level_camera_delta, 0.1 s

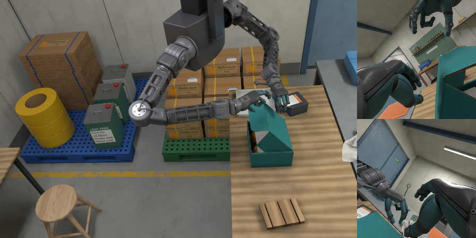R 235 1018 1089, 62 74 27, 71 -67 22, 76, tips 15 1 124, 24 92 125, 6 92 125, -10 40 66. L 351 1128 1138, 11 79 -61, -14 62 78, 18, tips 15 -31 124, 24 -63 125, 7 -63 125, -10 -40 66. Base. Camera 2227, -10 69 71, 99 15 0

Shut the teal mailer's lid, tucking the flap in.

R491521501500499500499t500500500i500500500m500500500r500500500 L488506505500498500500t500501500i500500500m500500500r500500500 B500500500
